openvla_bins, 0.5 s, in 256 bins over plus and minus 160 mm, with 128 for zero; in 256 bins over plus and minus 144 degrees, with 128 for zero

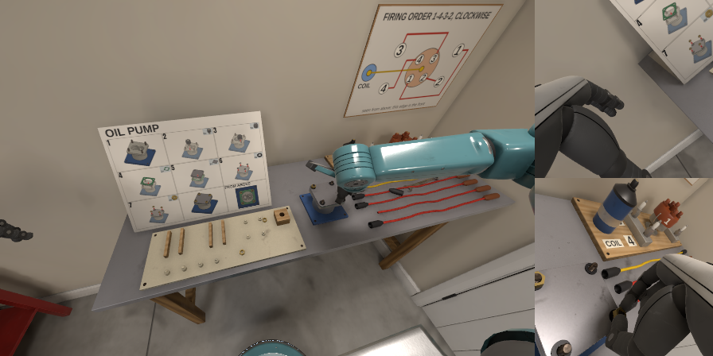R 228 62 533, -1 71 70, 75 -46 48, 2, tips 18 34 106, 18 57 108, 7 45 63. L -473 154 314, 0 71 70, 25 68 -69, 96, tips 15 12 123, 21 -106 124, 4 -106 125. Base. Head -14 44. Camera 481, 0 -71 -70

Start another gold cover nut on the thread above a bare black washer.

127 129 127 128 140 140 11 127 122 130 127 135 131 128 128 128 128 128 128 128 128 128 255 128 128 128 128 128 128 128 128 128 128 128 128 128 128
